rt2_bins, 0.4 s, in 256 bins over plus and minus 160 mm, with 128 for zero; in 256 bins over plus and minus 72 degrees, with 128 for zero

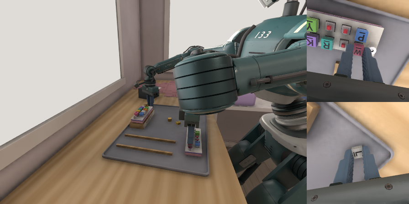R 510 -345 25, 0 0 -100, 67 -74 0, 17. L 306 70 55, 0 0 -100, 12 99 0, 17. Base. Camera 376 629 390, 11 -94 -33, -99 -12 0

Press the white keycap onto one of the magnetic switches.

0 128 128 128 128 128 128 255 128 128 120 128 128 128 255 128 128 128
